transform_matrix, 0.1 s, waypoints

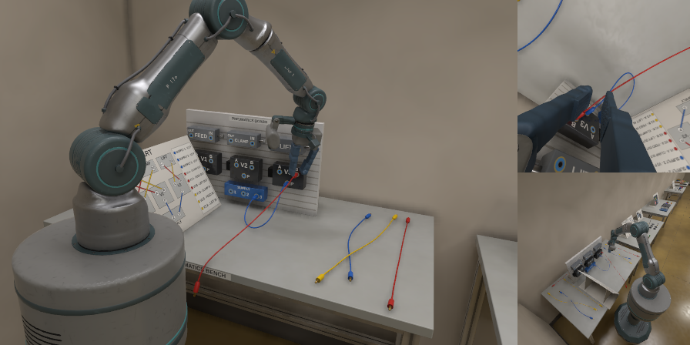R 604 -197 214, 11 18 -98, -62 78 8, 20. Base. Camera -507 -625 593, 85 43 -31, 46 -89 3
matrix: -0.780 -0.616 0.112 0.604 -0.593 0.784 0.183 -0.197 -0.201 0.076 -0.977 0.214; gripper: 0.020
base: 0.000 0.000 0.000

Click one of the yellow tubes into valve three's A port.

matrix: -0.557 -0.830 -0.006 0.568 -0.813 0.544 0.205 -0.215 -0.167 0.120 -0.979 0.204
